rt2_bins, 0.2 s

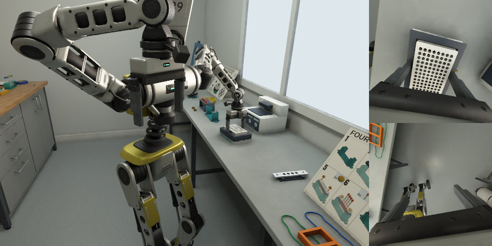R 356 -315 432, 0 0 -100, 0 -100 0, 110. L 69 538 60, 0 0 -100, 43 90 0, 94. Base. Camera 740 -666 604, -62 70 -35, 75 66 0

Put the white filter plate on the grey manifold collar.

0 128 128 128 128 128 128 0 128 128 130 128 128 128 37 128 128 128
